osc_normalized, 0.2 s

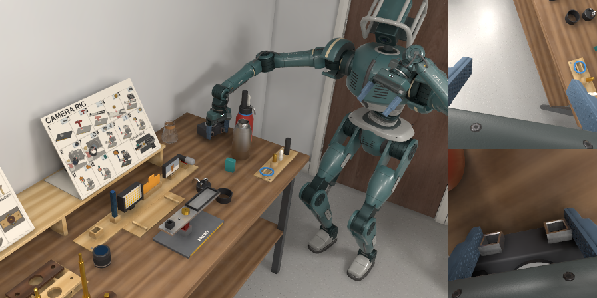R 510 -483 30, 0 -3 -100, 100 -4 0, 93. L 446 193 425, 62 -16 -77, -25 -97 1, 110. Base. Camera 1828 841 1120, -61 -59 -53, -72 69 5

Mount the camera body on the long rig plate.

[0.032, 0.034, 0.179, 0.060, -0.058, -0.001, -0.36, 0.000, 0.000, 0.000, 0.000, 0.000, 0.000, -1.00, 0.000, 0.000, 0.000]
